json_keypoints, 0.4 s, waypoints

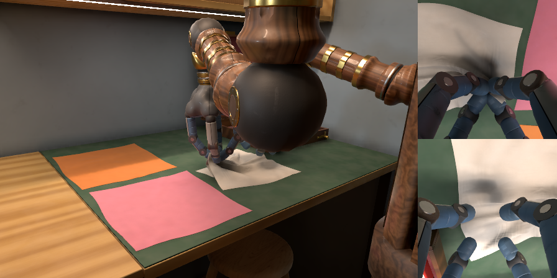R 494 -78 49, 9 12 -99, 56 82 15, 52, tips 0 -36 179, 35 0 179, 0 36 179, -35 0 179. L 457 79 53, -3 -12 -99, -82 57 -4, 5, tips 0 13 176, 10 1 174, 1 -11 174, -12 -2 175. Base. Camera -223 471 324, 85 -46 -28, -47 -88 3
{"right": {"points": [483.3, -92.9, 167.8, 474.0, -107.5, 43.8, 513.8, -49.1, 54.6], "thumb": [0.0, -35.5, 179.2], "index": [35.5, -0.2, 179.0], "middle": [0.1, 35.6, 179.0], "ring": [-35.4, -0.2, 178.9]}, "left": {"points": [461.6, 93.1, 172.5, 447.0, 86.1, 52.9, 467.8, 71.8, 53.9], "thumb": [0.0, 13.4, 175.9], "index": [10.3, 1.2, 174.1], "middle": [0.7, -11.4, 174.5], "ring": [-11.7, -1.6, 175.0]}, "base": [0.0, 0.0, 0.000]}

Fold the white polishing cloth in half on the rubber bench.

{"right": {"points": [476.2, -92.1, 160.0, 465.7, -106.4, 36.0, 505.7, -47.9, 46.5], "thumb": [0.0, -34.9, 179.2], "index": [35.4, -0.2, 178.9], "middle": [0.2, 35.5, 179.0], "ring": [-35.3, -0.2, 178.8]}, "left": {"points": [461.6, 93.2, 172.5, 449.2, 84.7, 53.0, 465.7, 73.4, 53.8], "thumb": [0.0, 9.8, 173.8], "index": [6.5, -0.3, 172.0], "middle": [0.4, -7.7, 172.6], "ring": [-5.7, -0.4, 171.4]}, "base": [-0.1, 0.0, 0.000]}
